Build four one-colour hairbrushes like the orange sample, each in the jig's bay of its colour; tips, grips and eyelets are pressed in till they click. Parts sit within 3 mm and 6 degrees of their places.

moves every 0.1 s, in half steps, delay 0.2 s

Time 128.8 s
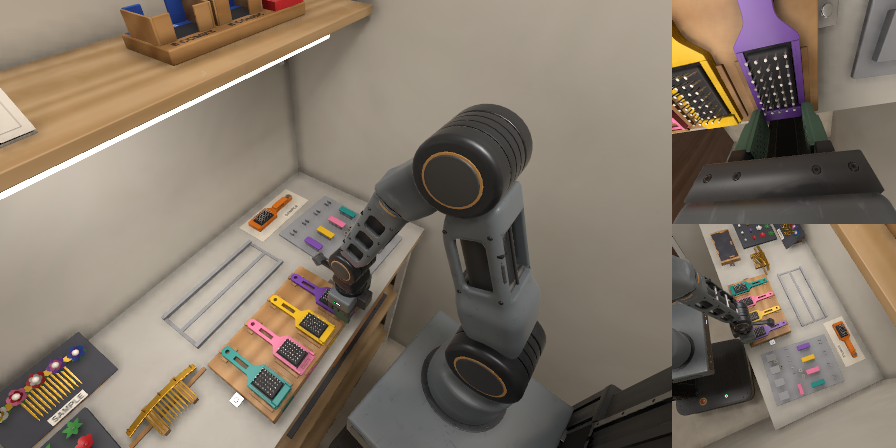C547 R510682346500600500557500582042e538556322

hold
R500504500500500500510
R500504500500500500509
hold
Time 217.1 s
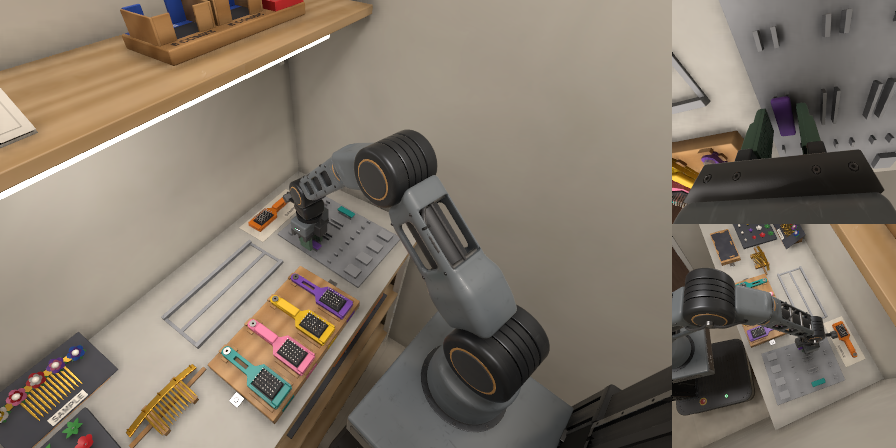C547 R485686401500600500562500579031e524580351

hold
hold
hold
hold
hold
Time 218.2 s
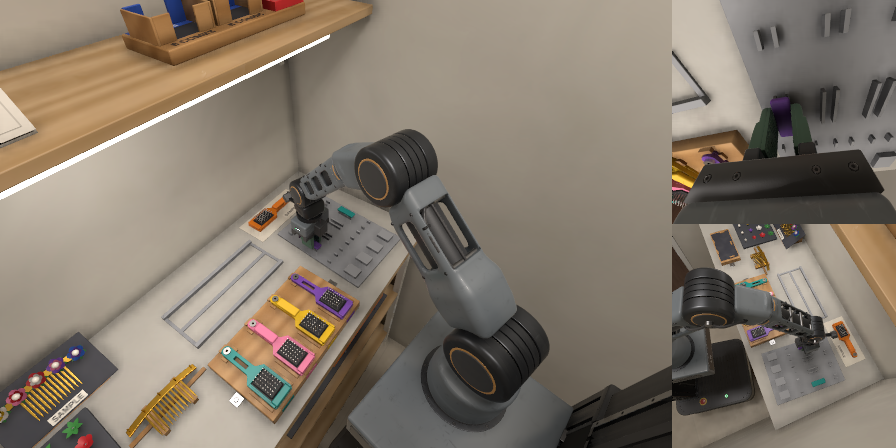C547 R485685401500600500562500579020e524580350

R499446467500498500500
R499460443
R499480422500496500500
R499494409500496500500
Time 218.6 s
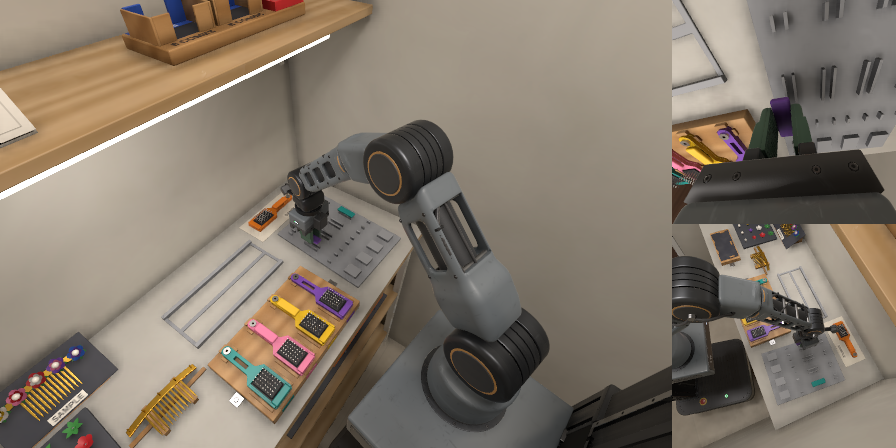C547 R485675396500600500561500579020e527573345

R499500403500496500500
R499502403500496500500
R499504415498496501500
R499506432497496499500
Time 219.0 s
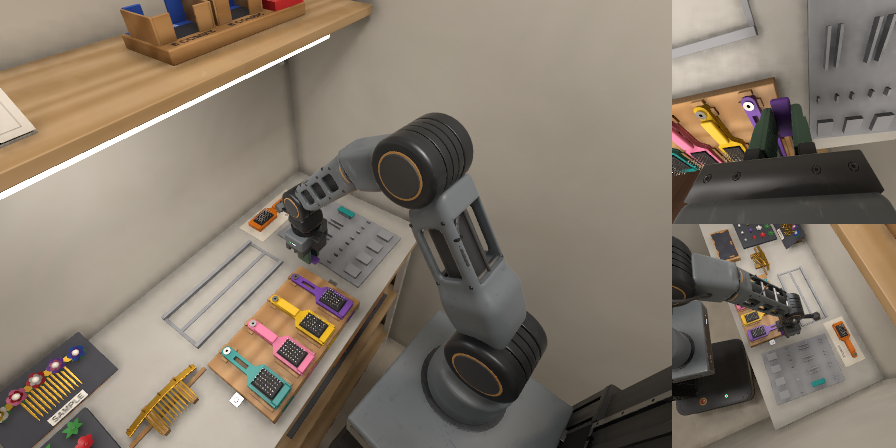C547 R485673376500600501559499581020e529565335

R500512460
R501516478500498500500
R499516492
R499514498
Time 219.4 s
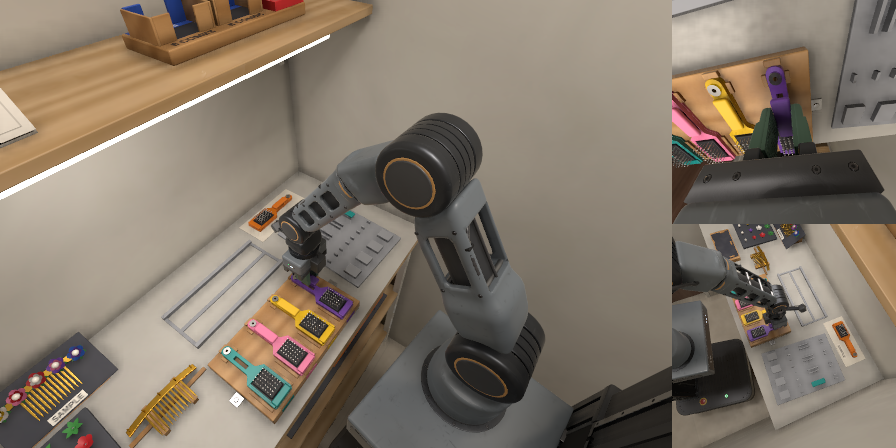C547 R485675364500600500557500582020e529562328

hold
R501504502
R500502500
hold
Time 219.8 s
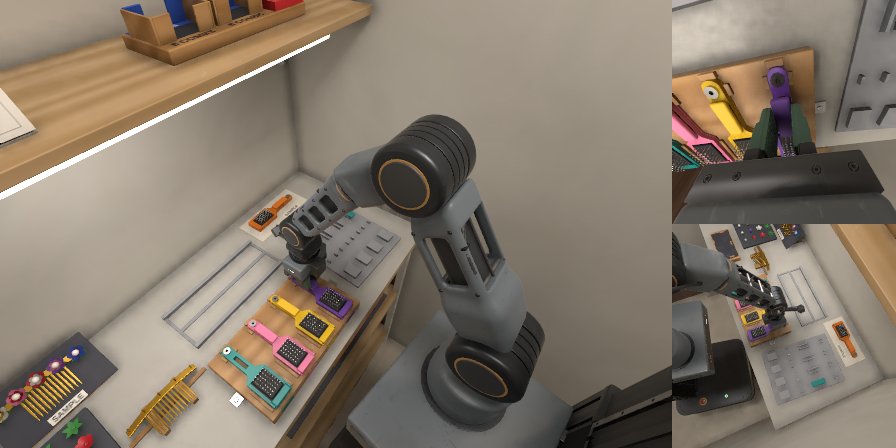C547 R485678363500600500557500582020e528563329

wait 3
R502500499
R502504499
R502508499
R500508500
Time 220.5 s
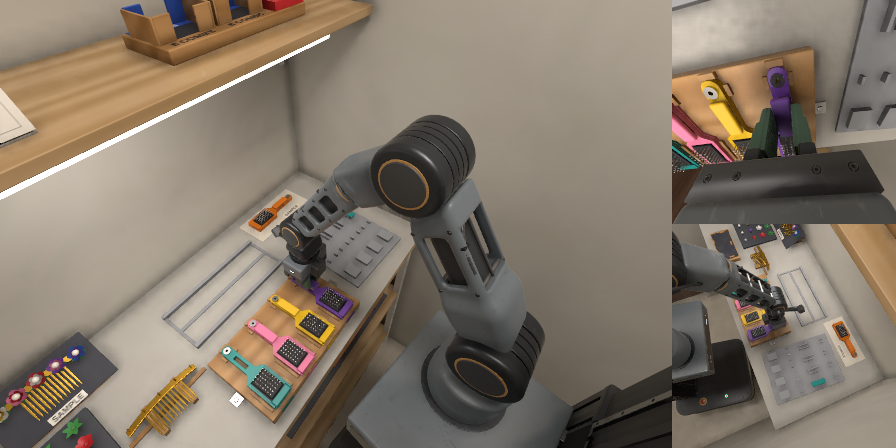C547 R485678363500600500557500582020e527563329

R500506500
R498506501
R497506503
R499504503
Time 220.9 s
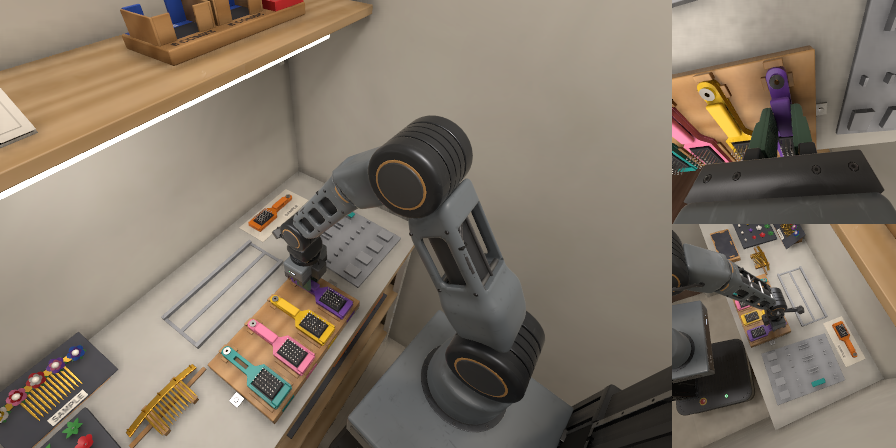C547 R485679363500600500557500582020e527563330

R500504500
hold
hold
hold
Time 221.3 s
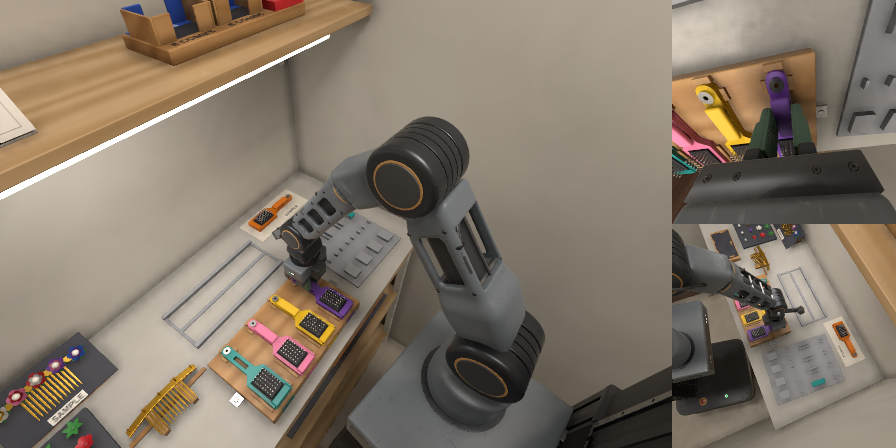C547 R485680363500600500557500582020e526564330

R500502500
R500506500500500500510
R500506500500500500509
hold
hold
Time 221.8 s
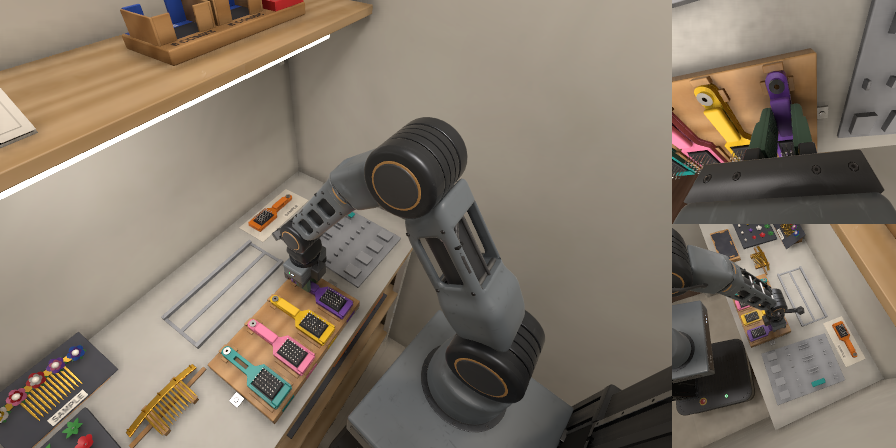C547 R485681363500600500557500582020e526564330

hold
hold
R502498499
R500490500
R500484500
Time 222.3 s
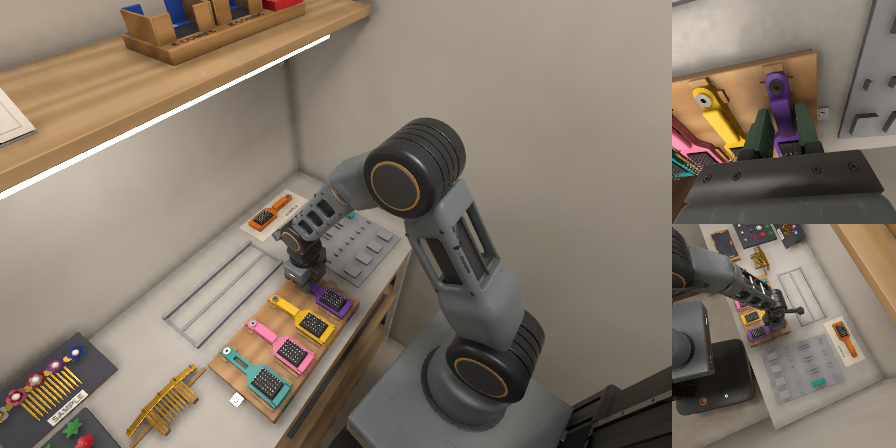C547 R485682363500600500557500582029e526565331

R500488500
hold
hold
R500500500500500500480
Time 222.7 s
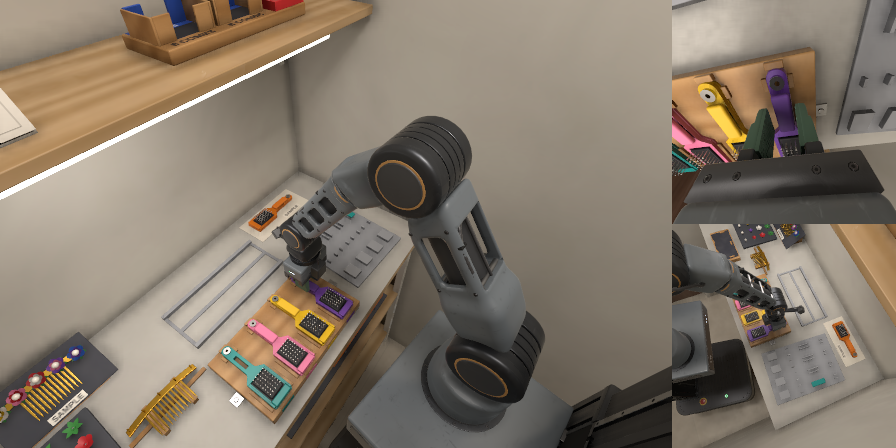C547 R485679363500600500557500582029e527563330

hold
hold
hold
hold
hold
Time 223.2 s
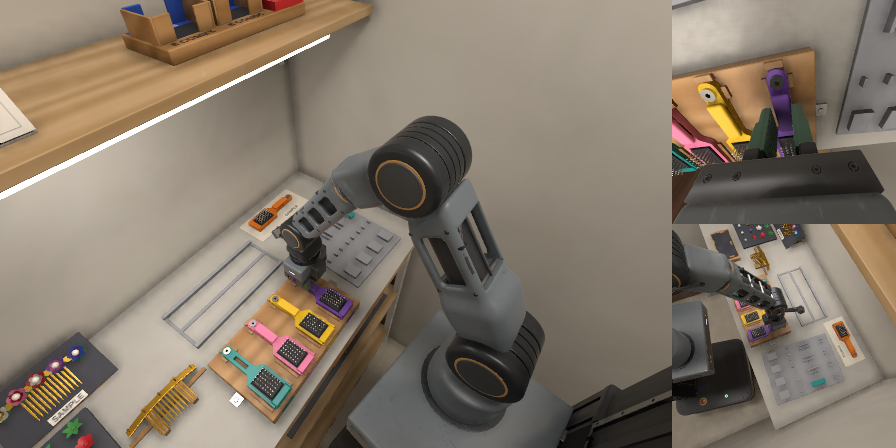C547 R485679363500600500557500582016e527563330

hold
R500506500
R500512500
R500516500
R500520500
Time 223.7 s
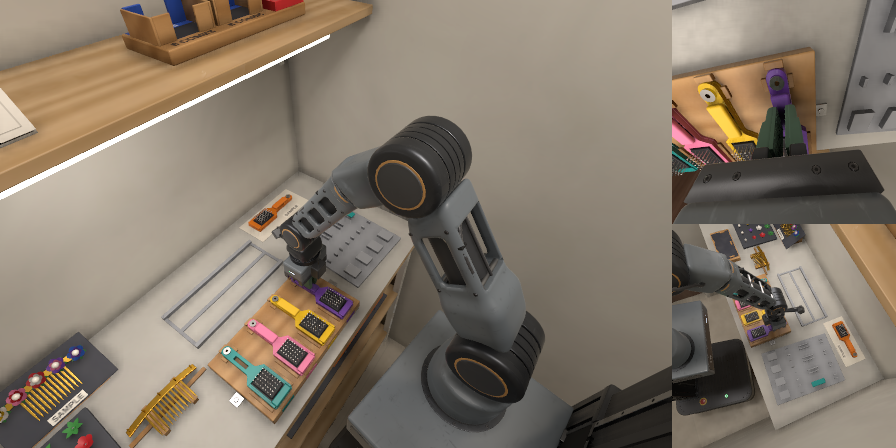C547 R485680363500600500557500582007e527564330

R500526500
R500528500
R500530500
hold
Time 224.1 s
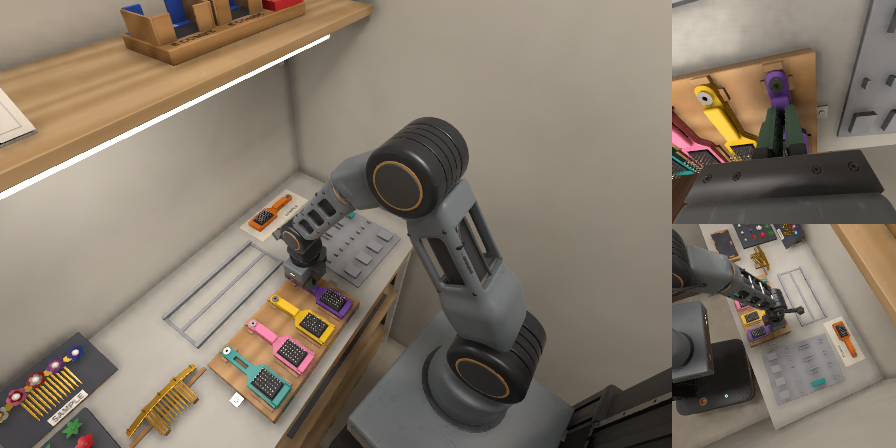C547 R485681363500600500557500582007e526564330

hold
R500520500
R500508500
R500484500
R501460504501500502524
